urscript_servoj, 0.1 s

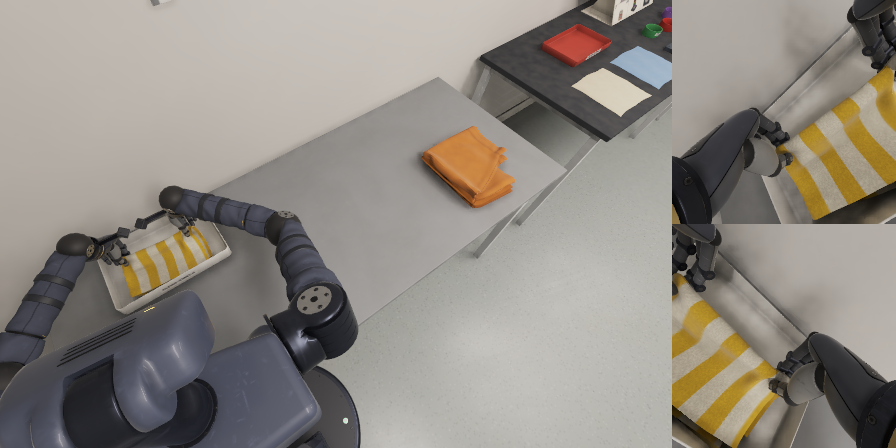R joints 60 14 -62 65 43 -72 35, 656 -62 875, -21 0 -98, 97 16 -20, 3, tips 20 28 124, 22 47 125, 4 45 125, -12 47 121, -27 49 109. L joints 64 25 -69 70 51 -68 36, 655 130 876, -20 1 -98, -97 13 20, 4, tips 12 -37 124, 22 -54 125, 4 -58 126, -13 -50 122, -28 -52 109. Torso joints 727. Base. Camera -73 -151 1817, 42 -30 -86, -57 -82 0
servoj([1.0545, 0.2464, -1.0781, 1.1328, 0.7455, -1.2620, 0.6161]) # right
rq_move(247) # right
set_thumb([0.020, 0.028, 0.124]) # right
set_index([0.022, 0.047, 0.125]) # right
set_middle([0.004, 0.045, 0.125]) # right
set_ring([-0.012, 0.047, 0.121]) # right
set_little([-0.027, 0.049, 0.109]) # right
servoj([1.1123, 0.4360, -1.2122, 1.2262, 0.8910, -1.1874, 0.6352]) # left
rq_move(243) # left
set_thumb([0.012, -0.037, 0.124]) # left
set_index([0.022, -0.054, 0.125]) # left
set_middle([0.004, -0.058, 0.126]) # left
set_ring([-0.013, -0.050, 0.122]) # left
set_little([-0.028, -0.052, 0.109]) # left
set_torso([0.727])
set_base([0.000, 0.000, 0.0000])

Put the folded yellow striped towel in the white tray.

servoj([1.0661, 0.2086, -1.0742, 1.0354, 0.7581, -1.2276, 0.5718]) # right
rq_move(255) # right
set_thumb([0.017, 0.048, 0.118]) # right
set_index([0.020, 0.036, 0.120]) # right
set_middle([0.004, 0.042, 0.122]) # right
set_ring([-0.012, 0.048, 0.121]) # right
servoj([1.1163, 0.3961, -1.2093, 1.1343, 0.9102, -1.1666, 0.5857]) # left
rq_move(255) # left
set_thumb([0.017, -0.056, 0.117]) # left
set_index([0.021, -0.045, 0.121]) # left
set_middle([0.005, -0.049, 0.122]) # left
set_base([0.000, 0.000, 0.0001])
